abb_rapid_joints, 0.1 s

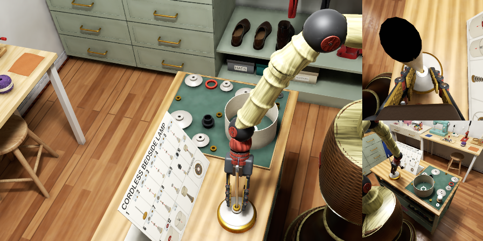R joints -14 7 65 84 56 30 -128, 480 235 85, 0 43 -90, 100 2 0, 37. Torso joints 311. Base. Camera 385 994 1383, 21 -63 -75, -97 -21 -9
MoveAbsJ [-14.2,6.6,64.8,84.0,56.4,30.2,-127.8], vmax, fine, tool0;
g_MoveTo 37.4;
Set_torso [311.3];
Set_base [0.0,0.0,0.0];

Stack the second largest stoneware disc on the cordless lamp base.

MoveAbsJ [-9.4,4.1,63.5,86.5,52.3,32.7,-128.2], vmax, fine, tool0;
Set_base [0.0,0.1,0.0];
